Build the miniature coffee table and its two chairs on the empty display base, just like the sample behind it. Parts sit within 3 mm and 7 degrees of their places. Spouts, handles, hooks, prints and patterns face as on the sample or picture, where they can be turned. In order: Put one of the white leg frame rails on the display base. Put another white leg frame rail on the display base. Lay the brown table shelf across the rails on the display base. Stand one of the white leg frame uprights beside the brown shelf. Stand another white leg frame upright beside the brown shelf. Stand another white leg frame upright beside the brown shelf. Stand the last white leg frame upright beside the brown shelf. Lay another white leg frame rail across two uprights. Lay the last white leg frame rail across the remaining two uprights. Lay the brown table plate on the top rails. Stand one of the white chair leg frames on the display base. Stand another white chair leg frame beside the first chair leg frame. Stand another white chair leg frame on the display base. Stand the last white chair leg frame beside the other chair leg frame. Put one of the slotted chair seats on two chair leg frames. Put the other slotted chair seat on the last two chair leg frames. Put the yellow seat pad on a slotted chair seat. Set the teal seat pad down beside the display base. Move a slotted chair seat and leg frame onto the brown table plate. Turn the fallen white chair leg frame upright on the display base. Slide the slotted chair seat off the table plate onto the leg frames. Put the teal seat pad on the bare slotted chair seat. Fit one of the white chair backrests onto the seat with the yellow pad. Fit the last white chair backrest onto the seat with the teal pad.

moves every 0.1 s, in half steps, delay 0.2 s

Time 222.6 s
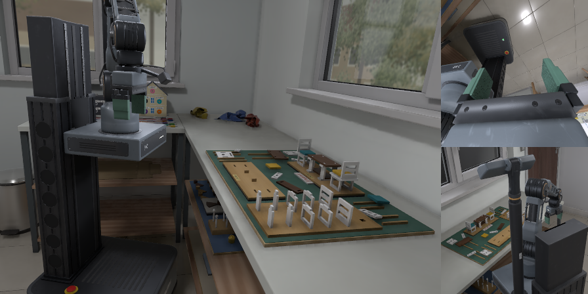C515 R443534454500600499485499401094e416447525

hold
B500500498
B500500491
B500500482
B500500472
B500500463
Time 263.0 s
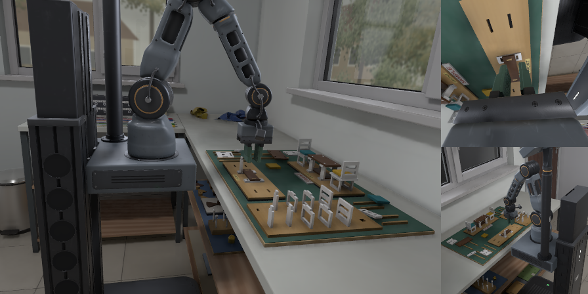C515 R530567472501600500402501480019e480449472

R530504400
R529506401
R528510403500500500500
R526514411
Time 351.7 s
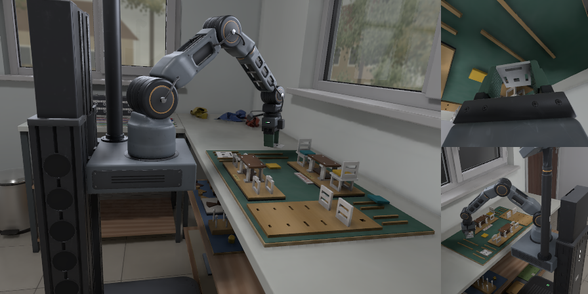C515 R556572551508600497549499587055e500472509

R452494454497540501500
R452494454497540501500
R453496457498538499500
R453496457498538499500
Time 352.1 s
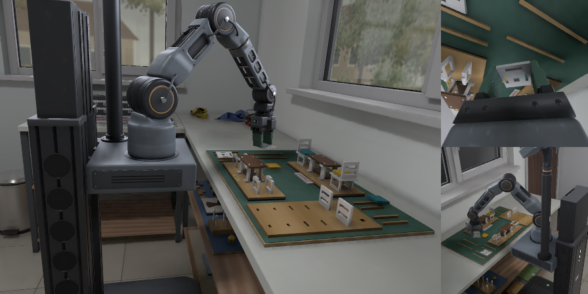C515 R546571541506600495572499570055e494465505

R451498456498538499500
R452498454497538501500
R452500454497538501500
R454500455498536499500
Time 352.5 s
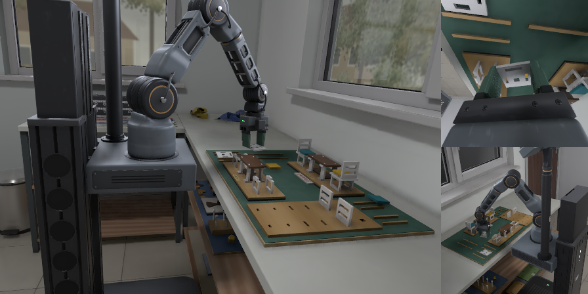C515 R536570532505600493588499547055e488459500

R459502463498524499500
R467504469498514499500
R482504483
hold
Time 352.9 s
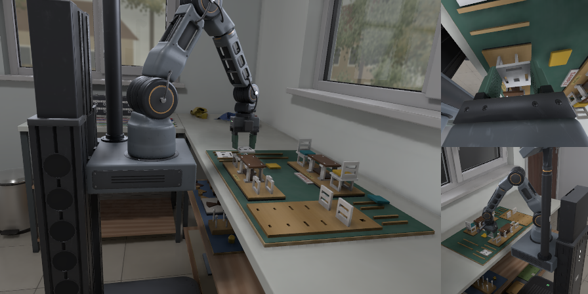C515 R526571523503600491597499524055e483455495

hold
hold
R500508500
R500514500501498503500
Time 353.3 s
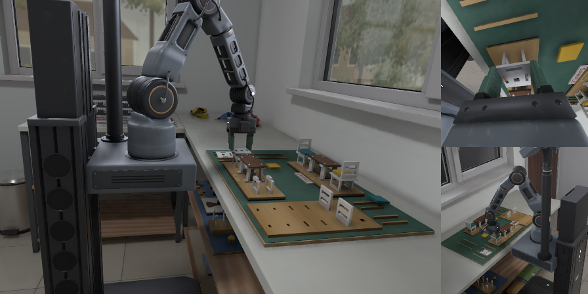C515 R524571521503599490598499522055e482454494

R500514500
R500510500
R498510499
R497514498500500500500
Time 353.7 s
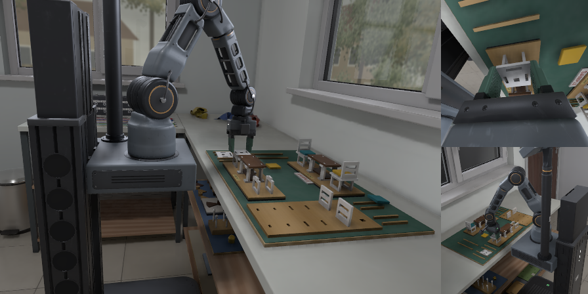C515 R524573521502600490597500522055e484455495

hold
hold
hold
R498504499500502500511
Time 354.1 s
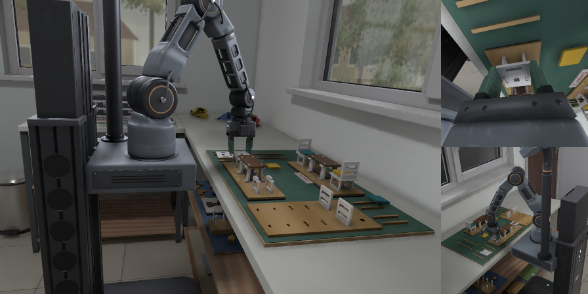C515 R524574521503599490597499523055e484455496

R500502500
hold
hold
hold
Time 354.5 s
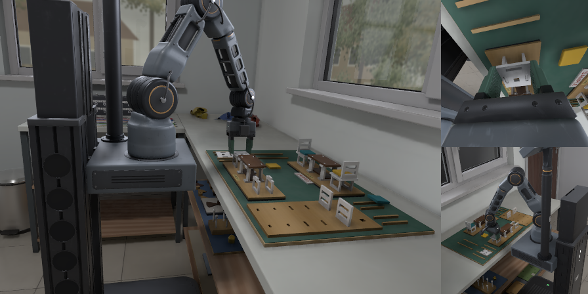C515 R524574521503599490598499522055e484455496

hold
hold
hold
R500486500
R498474503502500501508
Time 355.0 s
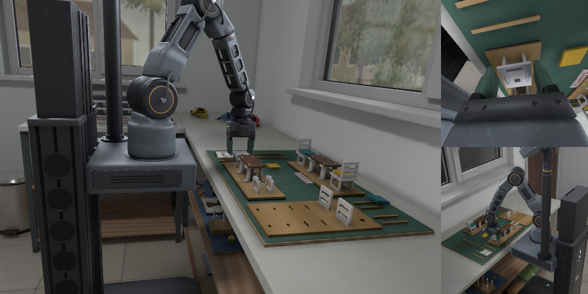C515 R524575521503599490598499522066e484456496

R489478528506500501500
R477492556512500502500
R468506581518498505500
R462516594522498506500
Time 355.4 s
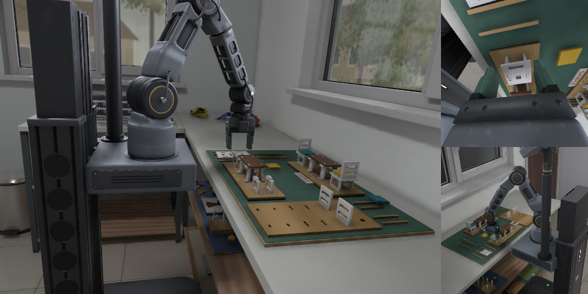C515 R521571527502600495598499522074e481454496

R462526598525498505500
R464534590525498505500
R475536564519498504500
R487532534511500501500
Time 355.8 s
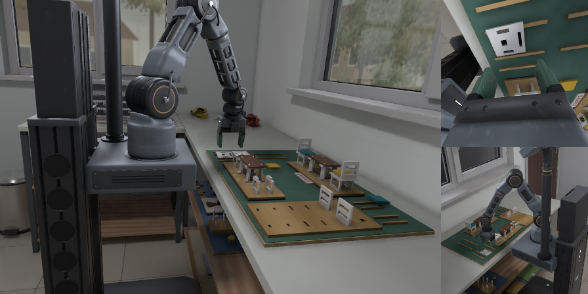C515 R514575544499600509597499523074e481456502

R495518513506500501500
R498506503
hold
hold
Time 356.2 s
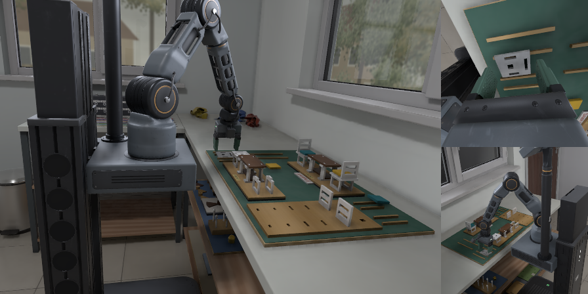C515 R512580551497599516597499523074e483460507

R500500500500500500505
hold
hold
hold
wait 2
